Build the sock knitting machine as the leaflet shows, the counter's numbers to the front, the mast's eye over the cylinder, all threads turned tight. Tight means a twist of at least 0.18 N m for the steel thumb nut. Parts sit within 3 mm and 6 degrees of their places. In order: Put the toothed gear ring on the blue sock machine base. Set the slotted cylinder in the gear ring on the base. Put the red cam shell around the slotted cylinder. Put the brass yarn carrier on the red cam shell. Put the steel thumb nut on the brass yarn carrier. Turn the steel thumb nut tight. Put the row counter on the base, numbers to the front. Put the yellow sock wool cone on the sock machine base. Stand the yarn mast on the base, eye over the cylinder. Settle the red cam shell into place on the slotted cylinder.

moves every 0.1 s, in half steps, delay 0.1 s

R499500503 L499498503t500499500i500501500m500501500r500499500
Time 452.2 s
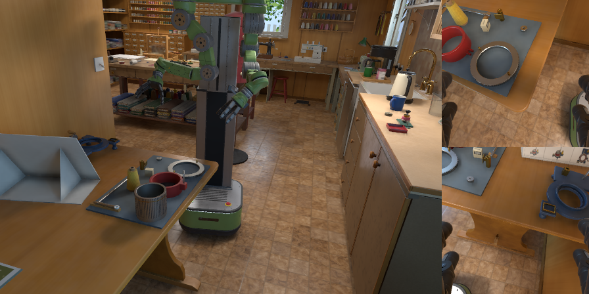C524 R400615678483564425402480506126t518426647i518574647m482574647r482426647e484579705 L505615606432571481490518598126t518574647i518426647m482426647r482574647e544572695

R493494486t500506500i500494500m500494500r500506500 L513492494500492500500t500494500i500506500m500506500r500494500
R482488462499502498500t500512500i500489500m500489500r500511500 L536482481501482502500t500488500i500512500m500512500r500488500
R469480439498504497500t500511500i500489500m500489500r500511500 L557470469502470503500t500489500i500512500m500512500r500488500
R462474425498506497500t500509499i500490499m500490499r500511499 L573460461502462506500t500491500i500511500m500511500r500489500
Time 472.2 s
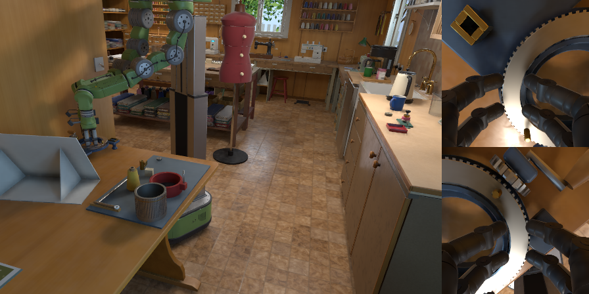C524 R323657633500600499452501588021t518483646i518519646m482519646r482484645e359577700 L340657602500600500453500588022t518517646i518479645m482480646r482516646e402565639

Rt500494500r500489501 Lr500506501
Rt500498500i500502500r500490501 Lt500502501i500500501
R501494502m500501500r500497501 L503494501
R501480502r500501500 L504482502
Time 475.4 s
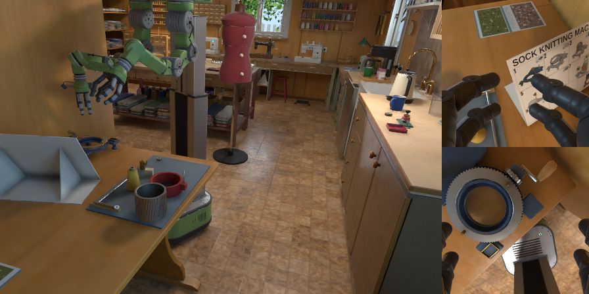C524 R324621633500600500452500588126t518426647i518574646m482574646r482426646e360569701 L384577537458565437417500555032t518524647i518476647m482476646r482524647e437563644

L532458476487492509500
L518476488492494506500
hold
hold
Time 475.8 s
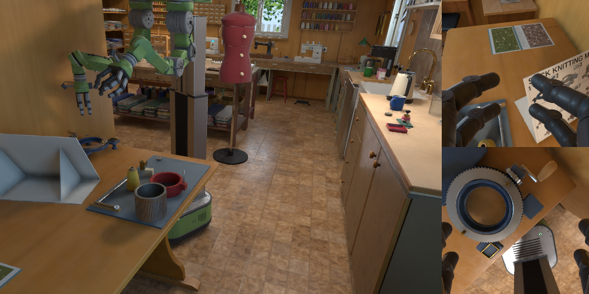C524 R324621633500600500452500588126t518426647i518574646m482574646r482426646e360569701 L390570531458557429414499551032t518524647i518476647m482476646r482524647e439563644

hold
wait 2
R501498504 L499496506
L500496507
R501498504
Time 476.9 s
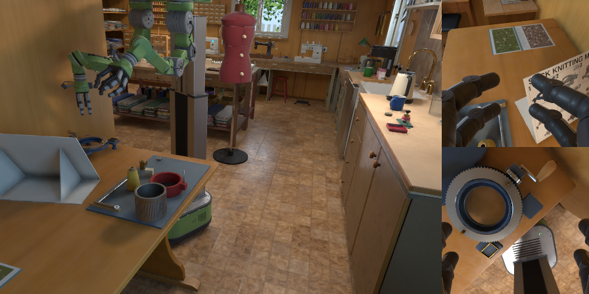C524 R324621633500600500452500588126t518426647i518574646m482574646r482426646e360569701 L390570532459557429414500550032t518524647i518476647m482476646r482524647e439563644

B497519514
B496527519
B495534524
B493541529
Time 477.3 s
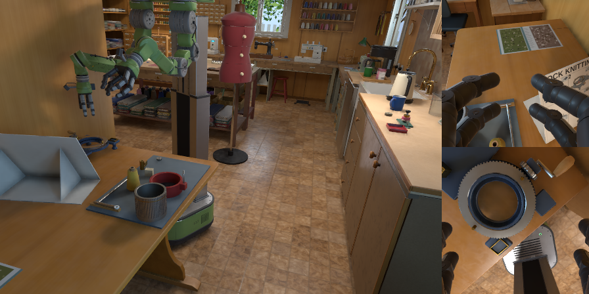C524 R331621626500600499449501586126t518426647i518574646m482574646r482426646e366569695 L400569528461557428412500547032t518524647i518476647m482476646r482524647e447563640

R506498498 B492547534
B491552538
B490556541
B489559543
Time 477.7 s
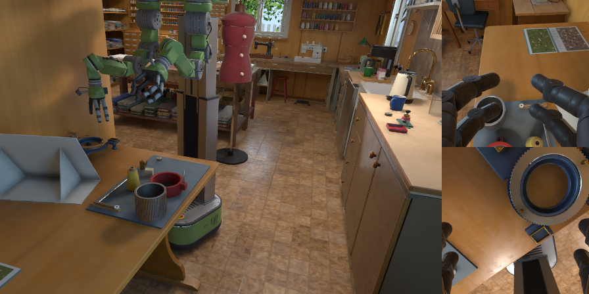C524 R355621605500600499441501581126t518426647i518574646m482574646r482426646e383569678 L434570513468557424408500539032t518524647i518476647m482476646r482524647e469563631

B488562545
B488564546
B488564546
B488563546
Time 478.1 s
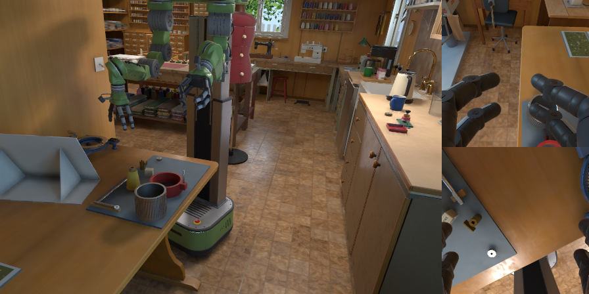C524 R391621582500600500431500573126t518426647i518574646m482574646r482426646e409569657 L480570501478557421404500527032t518524647i518476647m482476646r482524647e500563622

B488561545
B489558542
B490554539
B491549536
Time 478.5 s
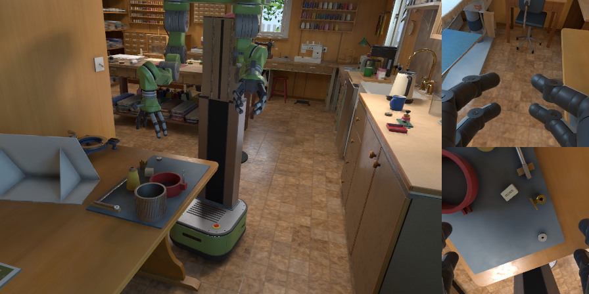C524 R429621563500600500423500563126t518426647i518574646m482574646r482426646e437569640 L529570494488557419401499514032t518524647i518476647m482476646r482524647e532563617

B492544532
B494538527
B495531522
B497523517
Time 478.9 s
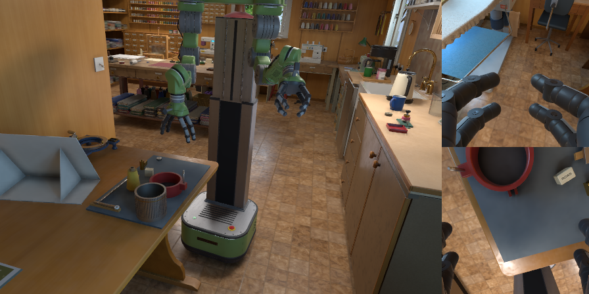C524 R459621553500600500417500556126t518426647i518574646m482574646r482426646e459569630 L564570493495557418400499505032t518524647i518476647m482476646r482524647e556563616

B498515512
B499508506
hold
hold
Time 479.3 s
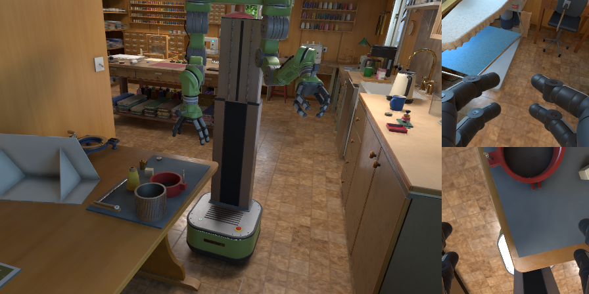C524 R470621549500600500415500553126t518426647i518574646m482574646r482426646e468569627 L578570494498557418400499501032t518524647i518476647m482476646r482524647e565563616

hold
hold
hold
hold
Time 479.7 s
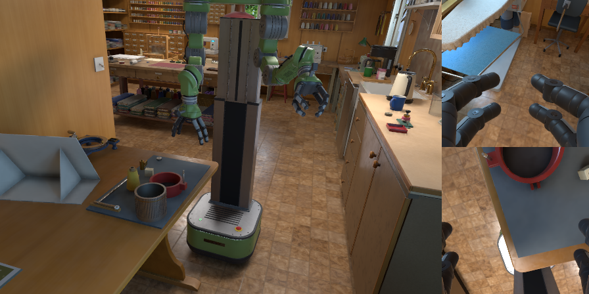C524 R469621550500600500415501553126t518426647i518574646m482574646r482426646e468569627 L577569494499557418400500501032t518524647i518476647m482476646r482524647e565563615

hold
hold
hold
R498500504 L498500504
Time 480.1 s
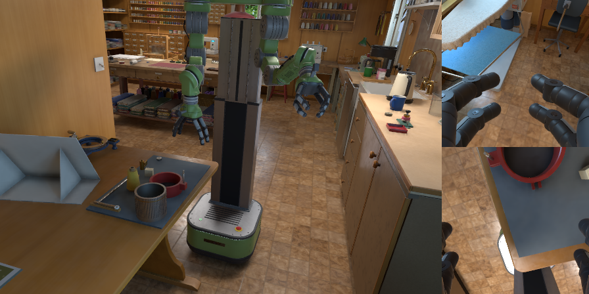C524 R470621550500600500415500553126t518426647i518574646m482574646r482426646e468569627 L577570494499557418400500501032t518524647i518476647m482476646r482524647e565563615

R499508503e501510497 L499508503e501510497
R499522503e501524497 L499522503e501524497
R499536503e501538497 L499536503e501538497
R498548501e499544498 L499546503e500546500
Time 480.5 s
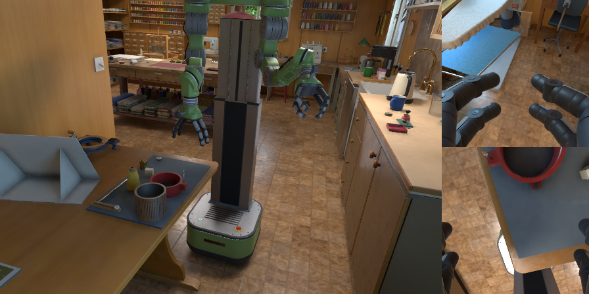C524 R470623550500600500415500553126t518426647i518574646m482574646r482426646e468571627 L577572494499557418400500501032t518524647i518476647m482476646r482524647e565565616

R498558501e499548498 L499556503e498550501
R499552503e499548498 L499550503e500548500
R499546503e500548500 L498546504e499548498
R499546503e499548498 L498544504e499548498
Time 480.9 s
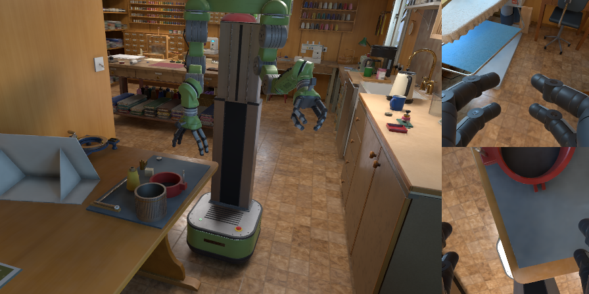C524 R470634550500600500415500553126t518426647i518574646m482574646r482426646e468581627 L577583494499557418400500501032t518524647i518476647m482476646r482524647e565575616

R499546503e499548498 L499546503e501548497
R499546503e499548498 L499544503e501546497
R499544503e499546498 L499542503e501546497
R499544503e499546498 L499542503e501546497
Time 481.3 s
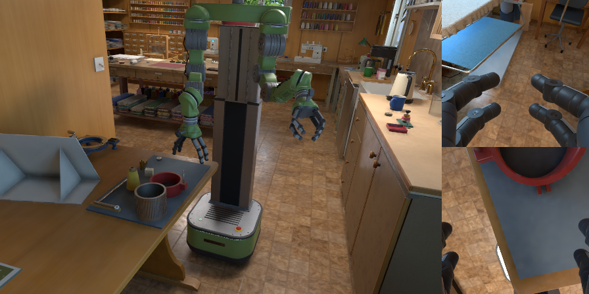C524 R470644550500600499415500553126t518426647i518574646m482574646r482426646e468591627 L577593494499557418400500501032t518524647i518476647m482476646r482524647e565585616

R499544503e501546497 L498544501e501546497
R499544503e501546497 L499544503e501546497
R498536501e501542497 L498536504e501544497
R498524501e501532497 L499522503e501532494
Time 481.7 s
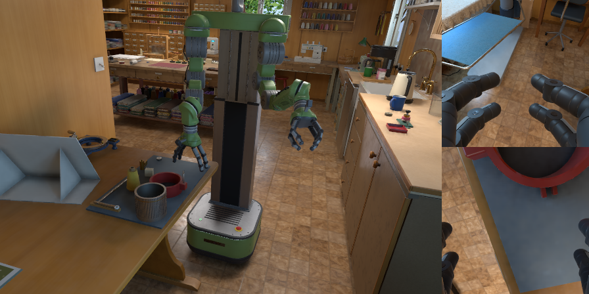C524 R470653550500600500415500553126t518426647i518574646m482574646r482426646e468600627 L577602494499557418400500501032t518524647i518476647m482476646r482524647e565595616

hold
hold
hold
hold
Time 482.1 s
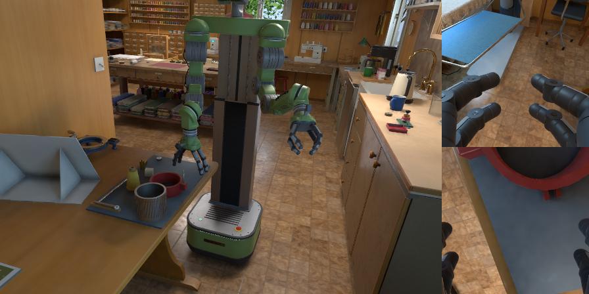C524 R470656549500600500415500553126t518426647i518574646m482574646r482426646e468604626 L577605494499557418400500501032t518524647i518476647m482476646r482524647e565599615

R499500503
R497498499498500501500
R487490477492494506500
R476480449482490509500
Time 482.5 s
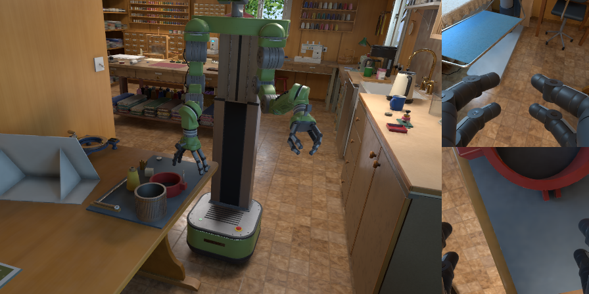C524 R469656549500600499415500553126t518426647i518574646m482574646r482426646e468604627 L577605494499557418400500501032t518524647i518476647m482476646r482524647e565599615

R463470426474486515500
R458466415469484516500
R455462410469484516500
R453460408468484514500
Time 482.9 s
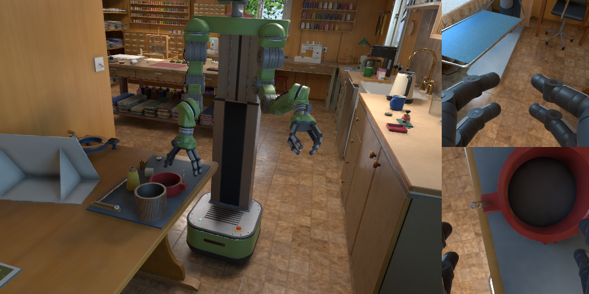C524 R462651533491598481410500544126t518426647i518574646m482574646r482426646e467603621 L577605494499557418400500501032t518524647i518476647m482476646r482524647e565599615

R451458408468484514500
R451458408466484513500
R452460410466484513500
R453462411464484512500
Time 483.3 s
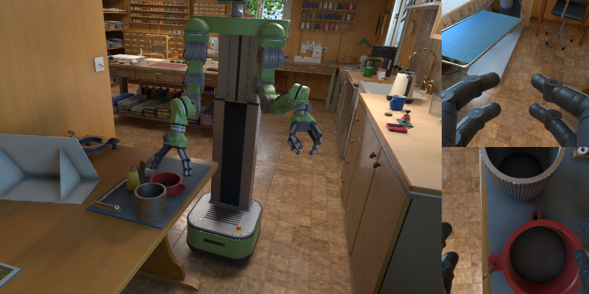C524 R452642513486591460406500533126t518426647i518574646m482574646r482426646e465601614 L577605494499557418400500501032t518524647i518476647m482476646r482524647e565599615

R456466416463484510500
R458472422461484509500
R464480435461482509500
R467488447461482509500
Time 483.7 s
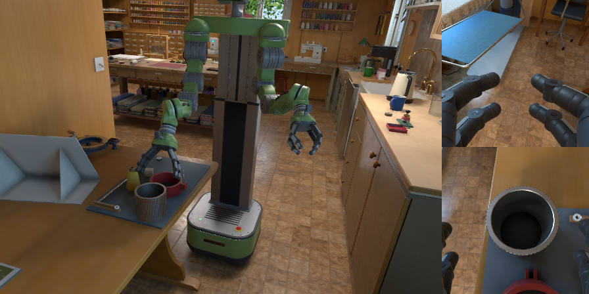C524 R444636495486577438402500522126t518426647i518574646m482574646r482426646e461599610 L577605494499557418400500501032t518524647i518476647m482476646r482524647e565599616

R477502465461482507500
R484510479463484506500
R491510494476490504500
R496502501488496501500
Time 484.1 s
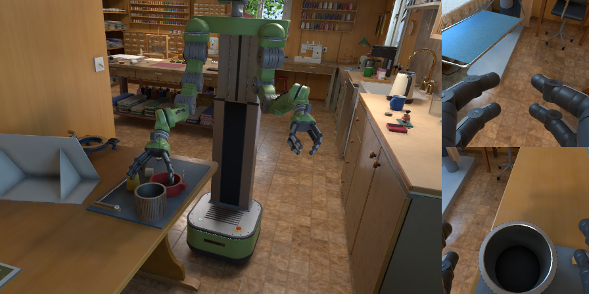C524 R440636487492560420401500510126t518426647i518574646m482574646r482426646e458603613 L577605494499557418400500501032t518524647i518476647m482476646r482524647e565599616

R499500503
L499500503
hold
hold
